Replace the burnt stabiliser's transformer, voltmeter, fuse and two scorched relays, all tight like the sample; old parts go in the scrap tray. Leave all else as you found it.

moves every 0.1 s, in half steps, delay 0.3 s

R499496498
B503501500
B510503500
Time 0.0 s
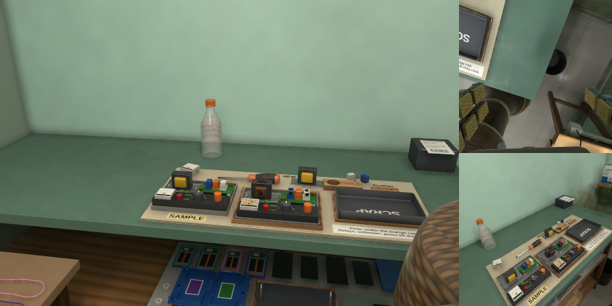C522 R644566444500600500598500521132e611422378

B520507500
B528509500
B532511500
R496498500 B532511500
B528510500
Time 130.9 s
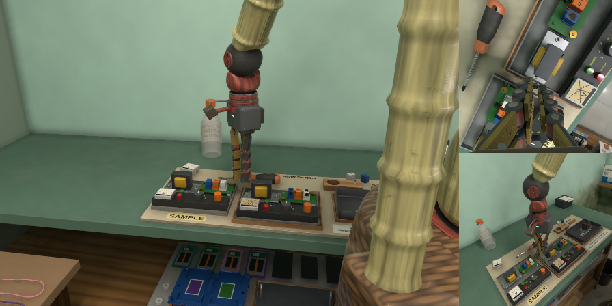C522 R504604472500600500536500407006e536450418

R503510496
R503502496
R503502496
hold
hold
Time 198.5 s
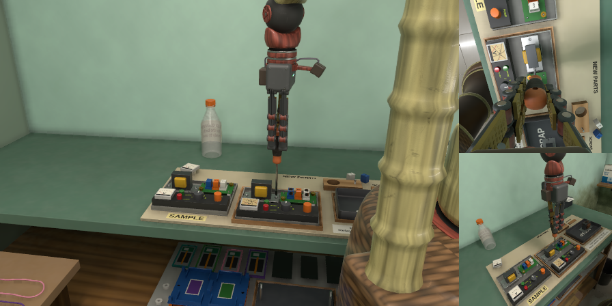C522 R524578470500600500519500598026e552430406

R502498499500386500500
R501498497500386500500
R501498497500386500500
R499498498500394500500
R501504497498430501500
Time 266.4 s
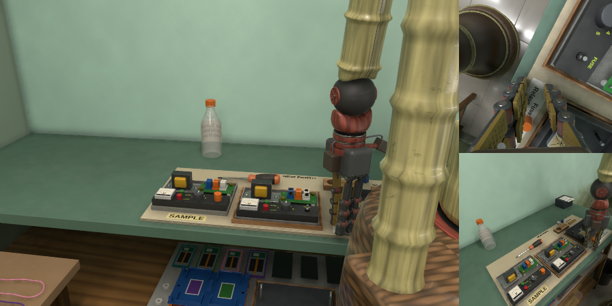C522 R556614439500600500466500594025e562443414

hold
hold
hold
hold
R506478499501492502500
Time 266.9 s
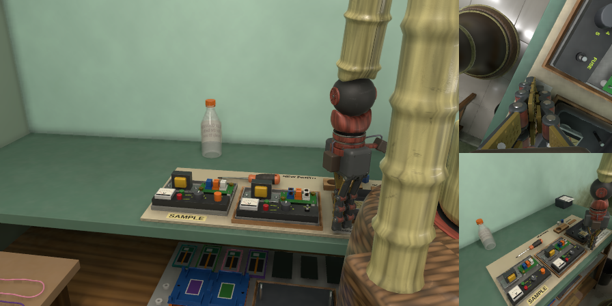C522 R556614439500600500466500594000e562444414

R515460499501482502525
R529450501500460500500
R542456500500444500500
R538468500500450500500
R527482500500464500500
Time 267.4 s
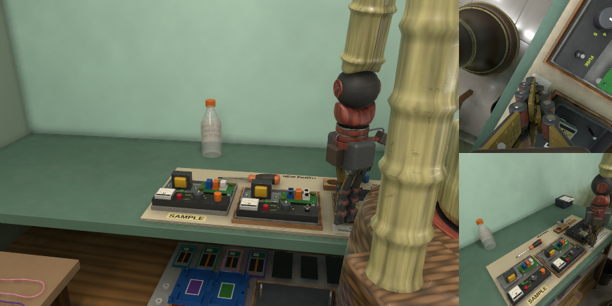C522 R558608439500600500454500589000e565439410

R528486502499460498500
R537488502500448500500
R536496501500450500500
R530510497500462500500
R517512498500478500500
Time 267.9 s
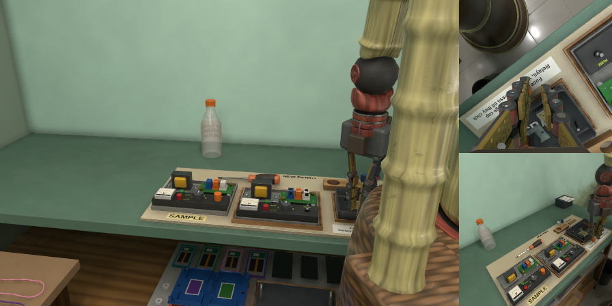C522 R566603440500600500425500566021e569435407

R508506498500490500500
R502498499
hold
hold
hold
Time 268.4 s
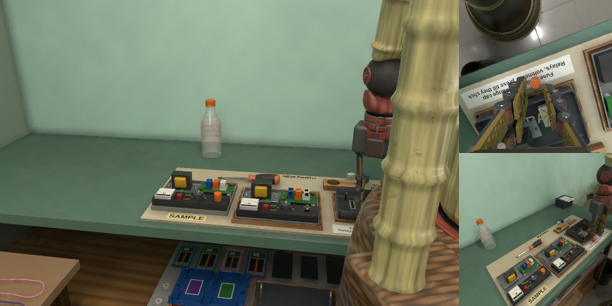C522 R571605440500600500412500547025e573436409

R501516497
R501534497500502500500
R501544497500504500500
R501538502
R501522497
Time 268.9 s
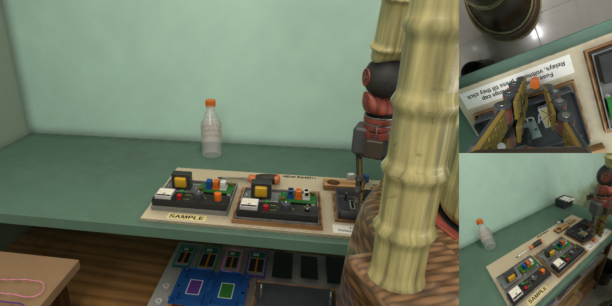C522 R571608439500600500412500547025e573439411

R503506496
hold
R501496497500500500475
hold
R500498500
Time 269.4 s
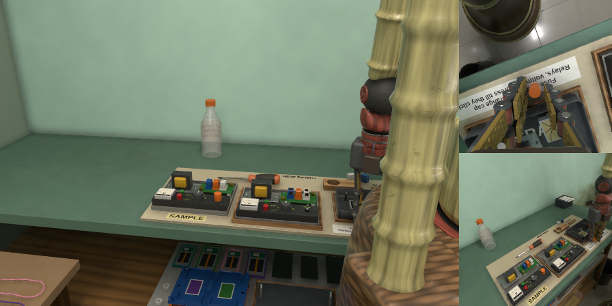C522 R571614440500600500412500548025e573443415

hold
hold
hold
hold
hold
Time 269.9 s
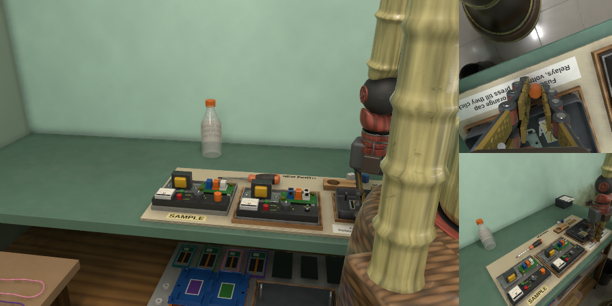C522 R570614440500600500412500548016e573443415

hold
hold
hold
hold
R501478497
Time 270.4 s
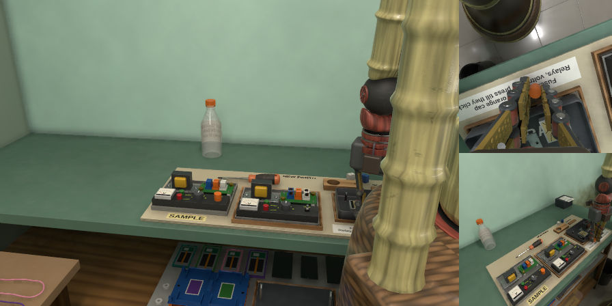C522 R570614440500600500412500548015e573443415

R497458499500498500500
R470440508502486499500
R440440513500470500500
R411446523500458500500
R399458524498454501500
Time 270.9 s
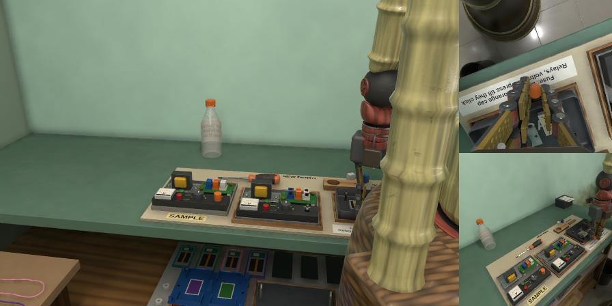C522 R570609440500600500412500547015e573440412

R395470526498452501500
R400480524499454503500
R429500519499466503500
R461520507499480503500
R487522502
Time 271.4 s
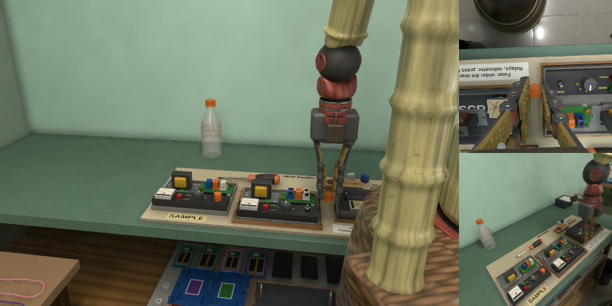C522 R544598446501600500400501509015e558433405

R499512498501496502500
hold
hold
hold
hold
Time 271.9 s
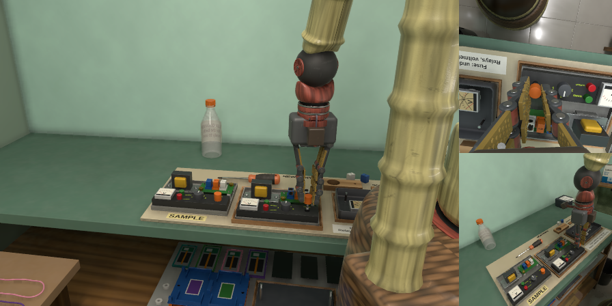C522 R539601447500600500400500499015e554436408

hold
hold
R503508501
R503518501
R502518499
R502508499
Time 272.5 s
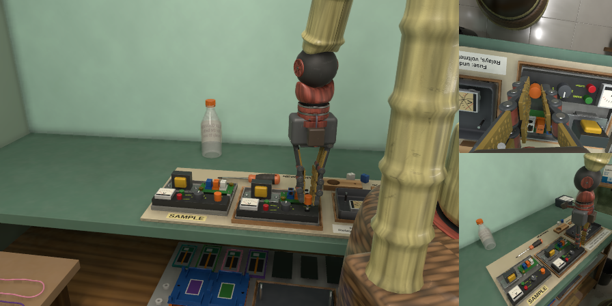C522 R539602447500600500400500499015e554437408

R502502499
R503502496
R503502496
R502500499
hold
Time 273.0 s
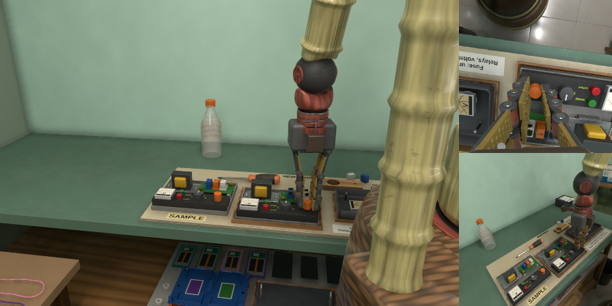C522 R539605448500600500400500499015e553439410

hold
hold
R502500499
R502502499501508502500
R502500499501544502500
R502500499500586500500
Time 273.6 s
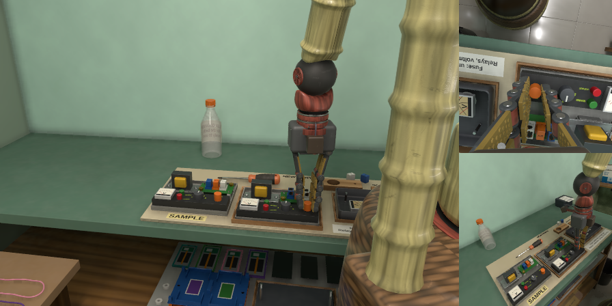C522 R539606448500600500400500499015e553440411

R502500499500610500500
R502500499502616499500
R502500499502616499500
R502500499502616499500
R504500498500616500500
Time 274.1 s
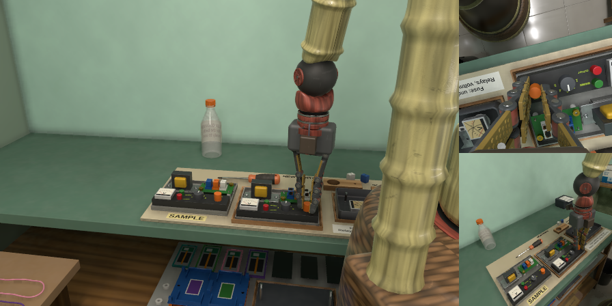C522 R539606448500600500411500545015e553440411

R504500498500616500500
R502500499502616499500
R502500499502616499500
R502500499502616499500
R502500499502616499500
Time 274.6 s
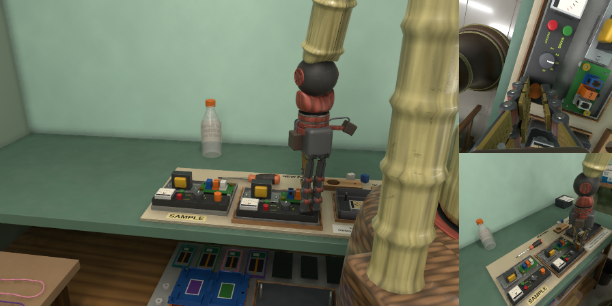C522 R539606448500600500499500600015e553440411

R502500499502616499500
R502500499500616500500
R502500499500616500500
R502500499502616499500
R502500499502616499500
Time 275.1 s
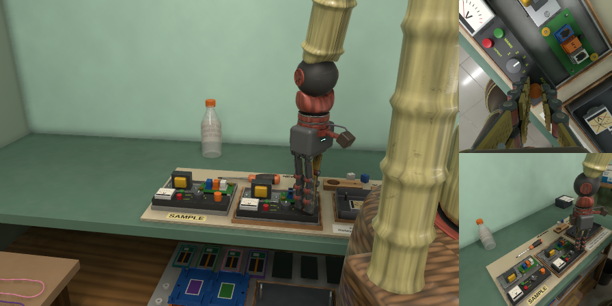C522 R539606448500600500578500563015e553440411

R502500499502616499500
R502500499502616499500
R502500499502616499500
R502500499502616499500
R502500499500616500500
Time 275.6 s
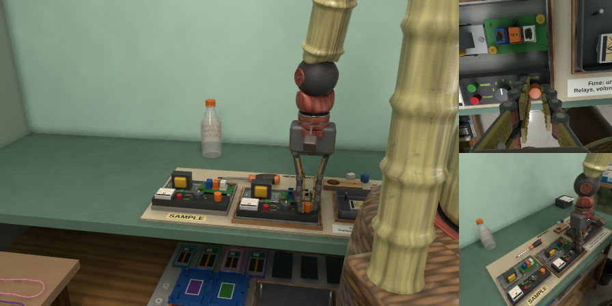C522 R539606447500600500592500460015e553440411

R502500499500616500500
R502500499500616500500
R502500499502616499500
R502500499500616500500
R502500499500616500500
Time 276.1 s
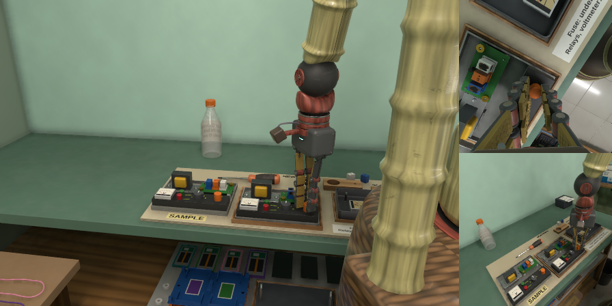C522 R539606447500600500517500401015e553440411

R502500499500610500510
R502498499500572500508
hold
R502496499500506500500
hold
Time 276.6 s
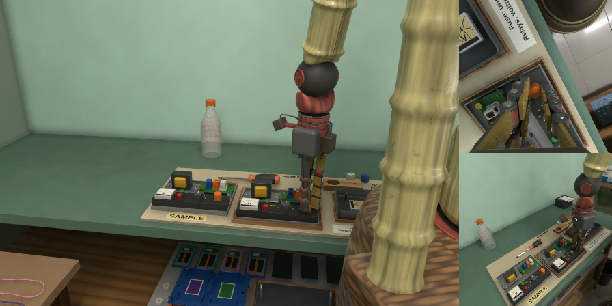C522 R539606447499600500429500430015e553440411

hold
R504498498500492500500
R503498496500454500500
R503498496500410500500
R501496497500386500500
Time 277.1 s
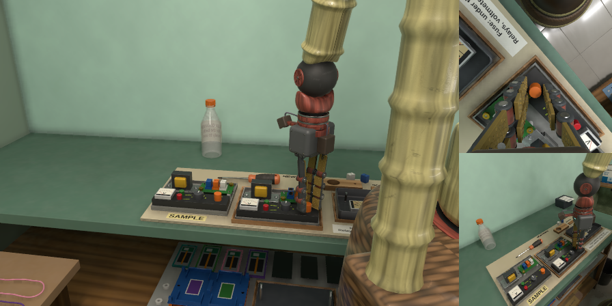C522 R539606448500600500425500434023e553440411

R502496499500380500500
R504496498500380500500
R504498498500380500500
R504498498500380500500
R504498498498378501500
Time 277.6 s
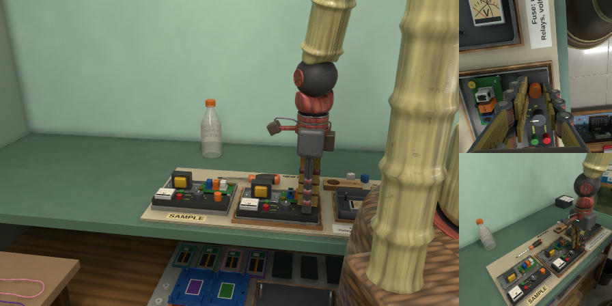C522 R539606448500600500496500400023e553440411

R504496498498378501500
R504496498500380500500
R504496498501380502500
R504498498500380500500
R502498499500380500500
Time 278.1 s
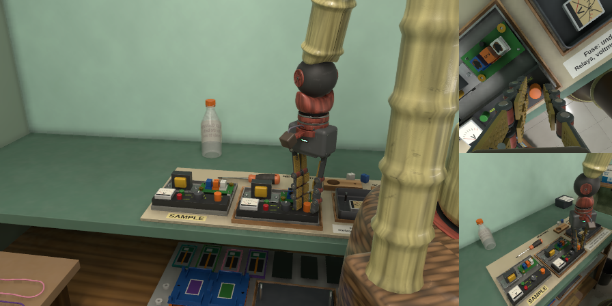C522 R539606448500600500584500446023e553440411

R502498499500380500500
R502496499500380500500
R504496498500380500500
R502496499500380500500
R502498499498380501500
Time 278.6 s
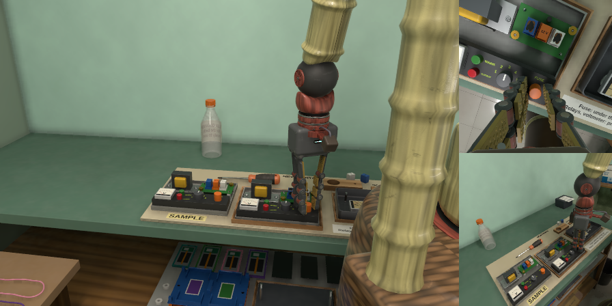C522 R539606448500600500593500536023e553440411

R502498499500380500500
R502498499500380500500
R502496499500378500500
R502496499500378500500
R502496499500380500500
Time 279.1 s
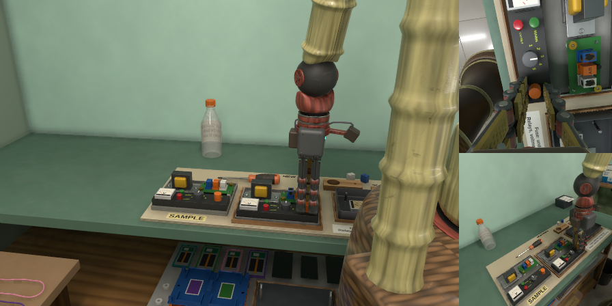C522 R539606448500600500506500600023e553440411

R501498497500380500500
R501498497498380501500
R501498497498388501500
R502496499501426502500
R504496498501468502500
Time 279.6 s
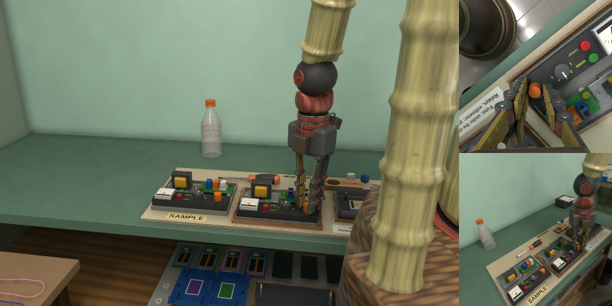C522 R539606448500600500417500555023e553440412

hold
R502496499500500500477
R502498499
hold
hold
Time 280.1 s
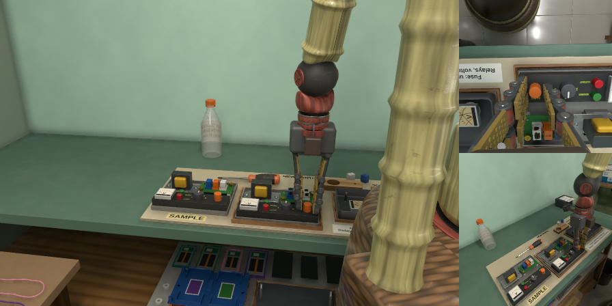C522 R539606448500600500401500515023e553440412

hold
hold
hold
hold
hold
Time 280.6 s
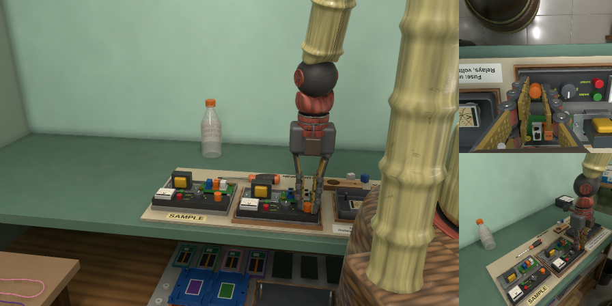C522 R539607448500600500401500515016e553440412

hold
hold
hold
R502496499500546500500
R502496499499594498500
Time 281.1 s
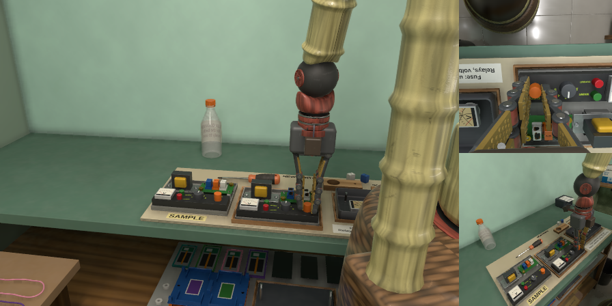C522 R539607448499600500401499515015e553440412

R502496499499620498500
R502496499499620498500
R502496499499620498500
R502496499500620500500
R502496499500620500500
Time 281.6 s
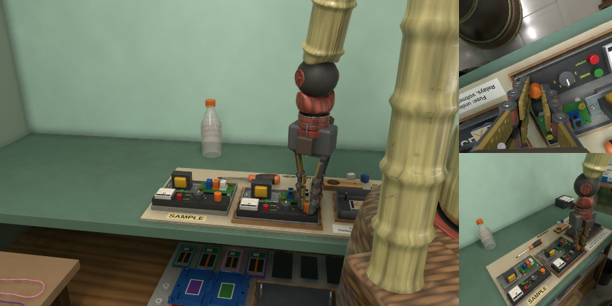C522 R539607448500600500421499561015e553440412

R502496499500620500500
R502496499500620500500
R502496499500620500500
R502496499500622500500
R502496499500618500500
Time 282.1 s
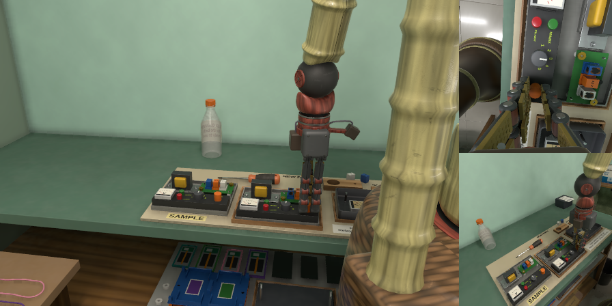C522 R539607448500600500522499597015e553440412

R502496499500598500500
R502496499502576499500
R502496499502564499500
R503496501502560499500
R503496501502560499500
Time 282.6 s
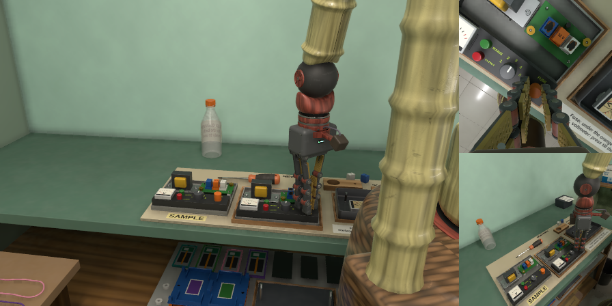C522 R539607447500600499592500539015e553440412

R502496499502560499500
R504496498500494500500
hold
hold
hold
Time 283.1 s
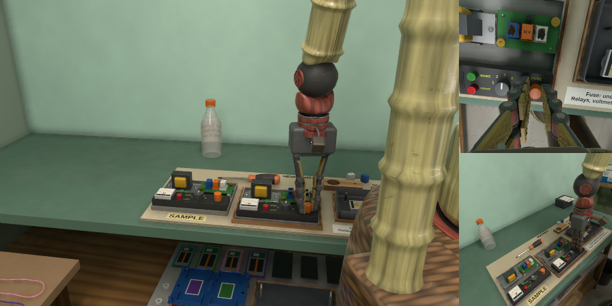C522 R539607447500600500600500491015e553440411

hold
R502496499500514500500
R502496499501526502500
R502496499501522502500
hold
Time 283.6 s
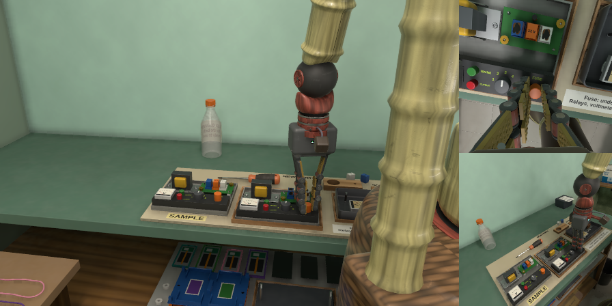C522 R539607448500600500600500506015e553440412

hold
R502496499500504500510
hold
hold
hold
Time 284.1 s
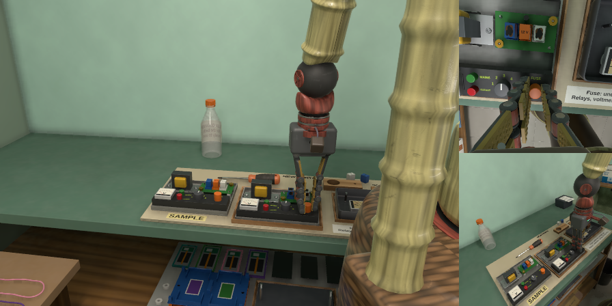C522 R539607447500600500600500496015e553440412

hold
R503498496
hold
hold
hold
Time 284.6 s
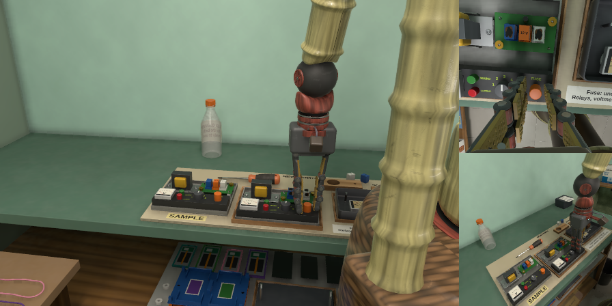C522 R539607448500600500600500494025e553440411

R504478498501498502500
R504458503501492502500
R507438514500468500500
R512436525500440500500
R516450537500418500500
R516470543500406500500
R515484546500402500500
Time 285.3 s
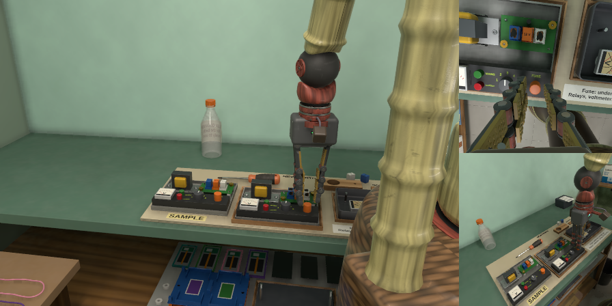C522 R540598449500600500600500508025e556434407

R515486546500400500500
R516488543500400500500
R517494541500404500500
R515506531500426500500
R510514520502450499500
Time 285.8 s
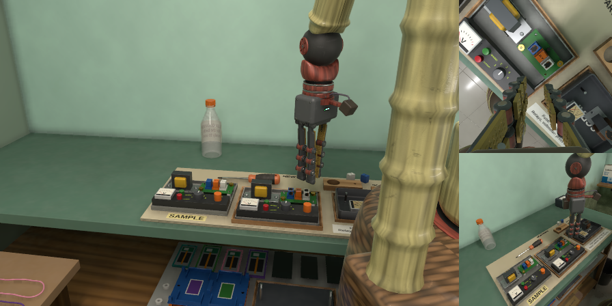C522 R543592461499600500562501578025e559433409

R506512508502474499500
R502504504
R503498501501498502500
hold
R504496498
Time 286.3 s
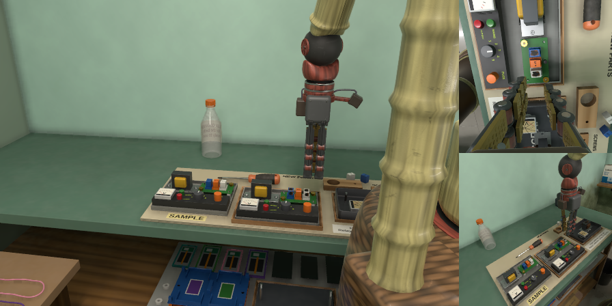C522 R545595467500600500518500598025e560436413

hold
hold
R501512497
R502528499
R503542496
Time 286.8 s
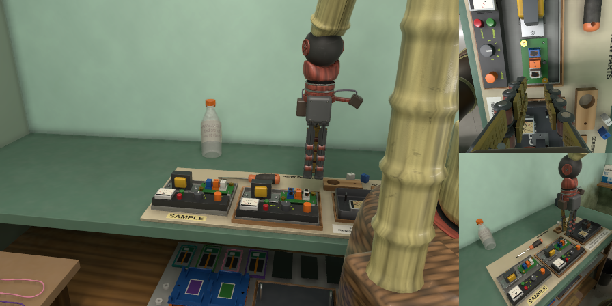C522 R545595467499600500518500598025e560436413

R502544499
R503542496
R503534496502502499500
R504516498
R501504497
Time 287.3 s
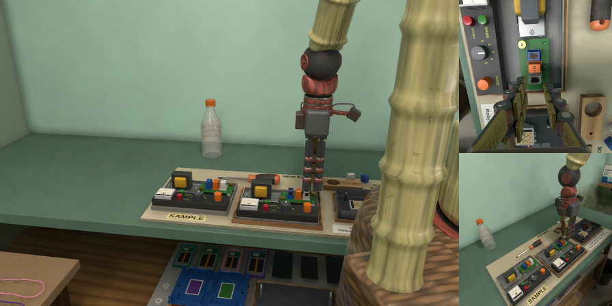C522 R545605467500600499518501598025e558443419

R502496499
R503496496500500500475
hold
hold
R502498499
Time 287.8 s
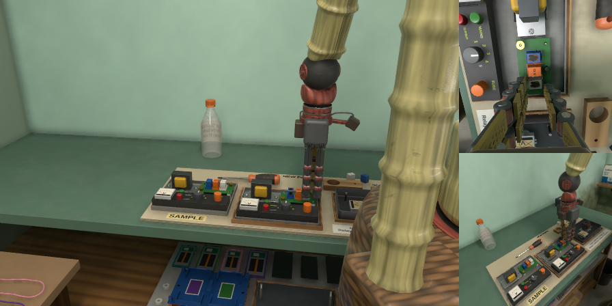C522 R545607467500600500519500598025e558445420

hold
hold
hold
hold
hold
hold
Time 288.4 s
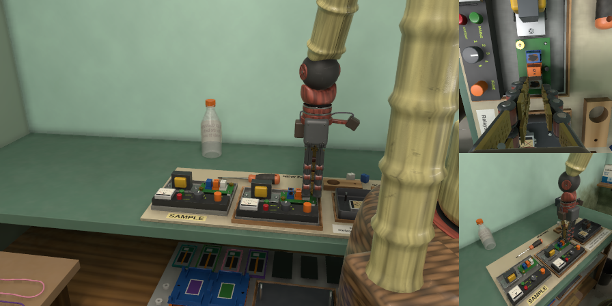C522 R545607467500600500519500598017e558445420

hold
hold
hold
hold
R502488499
